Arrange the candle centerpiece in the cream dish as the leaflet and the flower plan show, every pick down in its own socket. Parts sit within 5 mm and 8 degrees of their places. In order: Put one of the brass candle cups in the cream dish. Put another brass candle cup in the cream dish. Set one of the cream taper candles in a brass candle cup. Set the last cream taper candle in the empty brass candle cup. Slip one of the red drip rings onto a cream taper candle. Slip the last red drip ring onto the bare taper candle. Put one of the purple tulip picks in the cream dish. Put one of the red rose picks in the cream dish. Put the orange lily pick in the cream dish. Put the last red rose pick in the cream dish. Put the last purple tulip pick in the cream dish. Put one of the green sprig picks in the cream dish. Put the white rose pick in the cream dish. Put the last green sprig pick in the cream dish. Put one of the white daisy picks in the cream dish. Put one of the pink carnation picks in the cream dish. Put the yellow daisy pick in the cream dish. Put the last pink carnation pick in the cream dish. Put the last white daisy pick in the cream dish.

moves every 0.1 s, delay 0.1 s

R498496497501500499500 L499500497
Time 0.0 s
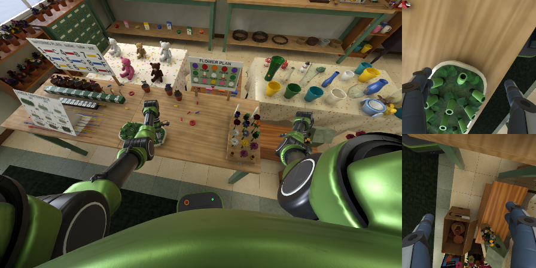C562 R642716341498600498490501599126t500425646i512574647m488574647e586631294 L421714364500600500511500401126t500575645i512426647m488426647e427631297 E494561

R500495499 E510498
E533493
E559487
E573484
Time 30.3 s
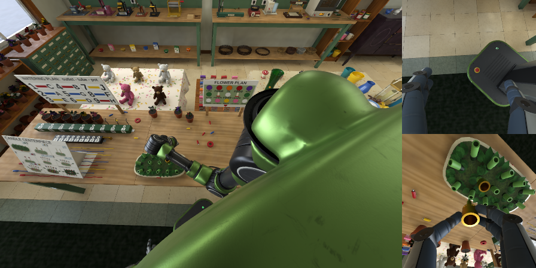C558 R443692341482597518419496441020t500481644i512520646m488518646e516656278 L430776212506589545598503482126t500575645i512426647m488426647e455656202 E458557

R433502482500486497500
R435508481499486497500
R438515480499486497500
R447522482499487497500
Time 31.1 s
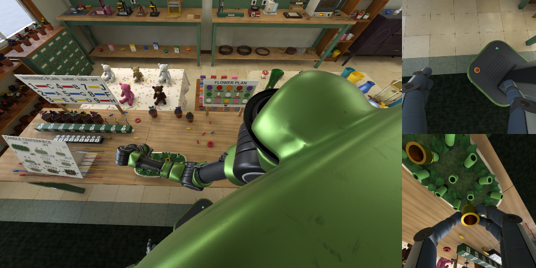C558 R408702332485598512439500421020t500481644i512519646m488518646e489647284 L430776212506589545598503482126t500575645i512426647m488426647e456656202 E458557

hold
hold
hold
hold
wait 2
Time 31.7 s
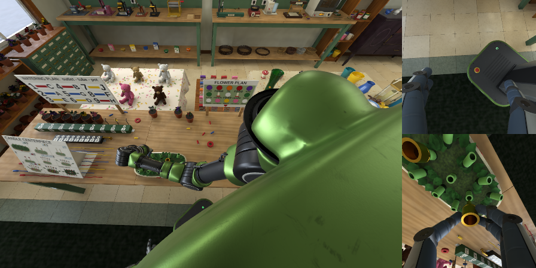C558 R407703332485598511440500420020t500481644i512519646m488518646e488647284 L430776212506589545598503482126t500575645i512426647m488426647e456656202 E458557

R500500499
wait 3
R500501498
R500503498
R499505498
R499507498499500500500
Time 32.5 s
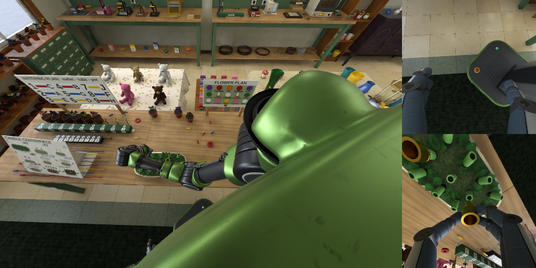C558 R407703332485598511439500420020t500481644i512519646m488518646e488647284 L430776212506589545598503482126t500575645i512426647m488426647e456656202 E458557

R499507498
R500507498
R500507498
R501508498
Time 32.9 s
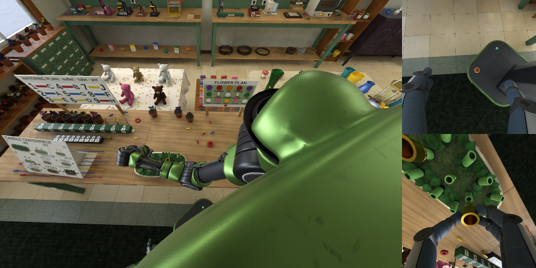C558 R407705332485598510439499420020t500481644i512519646m488518646e488647284 L430776212506589545598503482126t500575645i512426647m488426647e456656202 E458557

R501508498
R500507499
R500507499
R500507499
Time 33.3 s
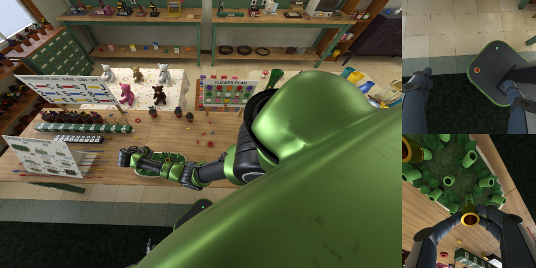C558 R407708332485598510439499420020t500481644i512519646m488518646e488647284 L430776212506589545598503482126t500575645i512426647m488426647e455656202 E458557

R500508498
R500508498
R500507498
R500507498
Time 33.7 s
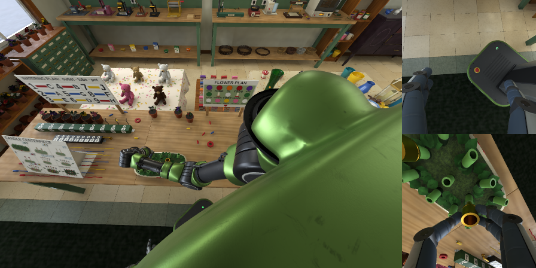C558 R407710332485598510439499420020t500481644i512519646m488518646e487646284 L430776212506589545598503482126t500575645i512426647m488426647e456656202 E458557

R500507498
R500508498
R500507498
R500505498t500511497i500488495
